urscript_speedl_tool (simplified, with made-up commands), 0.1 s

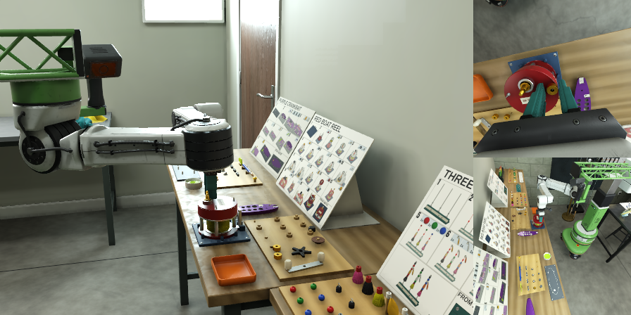R -79 453 1228, 0 100 0, -21 0 98, 29. Base. Camera 564, 0 27 96, 100 1 0

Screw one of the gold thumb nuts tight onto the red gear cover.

speedl(in_tool([-0.001, -0.001, 0.004, -0.01, 0.02, -2.12]), a=5)
rq_move(177)
set_base([0.000, 0.000, 0.00])
